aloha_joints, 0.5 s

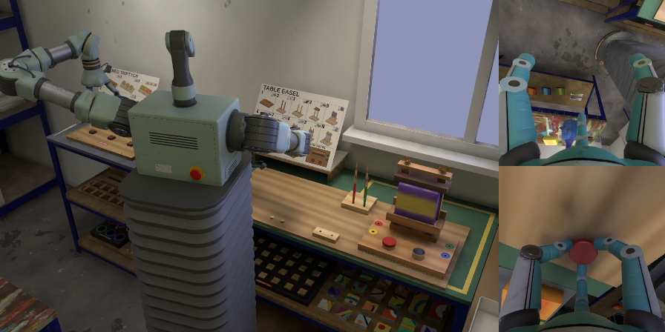R joints 60 10 -92 80 -147 94 60, 462 6 26, 0 0 -100, -97 24 0, 38, tips 0 -25 145, 24 14 146, -25 14 146. L joints 38 113 -19 126 -102 117 -75, 243 461 440, 0 0 -100, 48 -88 0, 142, tips 0 82 147, 71 -41 147, -71 -41 147. Torso joints 469. Base. Camera -1136 -600 1131, 81 29 -50, 32 -95 -3
[0.659, 1.974, -0.327, 2.200, -1.784, 2.048, -1.305, 1.00, 0.000, 0.082, 0.147, 0.071, -0.041, 0.147, -0.071, -0.041, 0.147, 1.052, 0.167, -1.604, 1.396, -2.560, 1.639, 1.042, 0.27, 0.000, -0.025, 0.145, 0.024, 0.014, 0.146, -0.025, 0.014, 0.146, 0.469, 0.000, 0.000, 0.000]

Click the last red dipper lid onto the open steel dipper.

[0.661, 1.975, -0.329, 2.200, -1.783, 2.048, -1.305, 1.00, 0.000, 0.082, 0.147, 0.071, -0.041, 0.147, -0.071, -0.041, 0.147, 1.078, 0.178, -1.603, 1.440, -2.554, 1.668, 1.054, 0.16, 0.000, -0.002, 0.134, -0.006, -0.004, 0.128, 0.006, -0.003, 0.128, 0.469, 0.000, 0.000, 0.000]
